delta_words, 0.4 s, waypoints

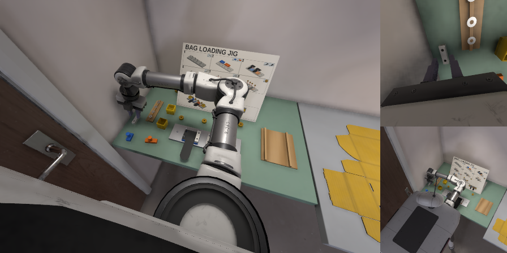R -267 508 447, -20 98 5, 95 21 -24, 28. Base. Camera 1376, 0 81 59, 100 0 0

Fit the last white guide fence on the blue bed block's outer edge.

R down 29 B500500500
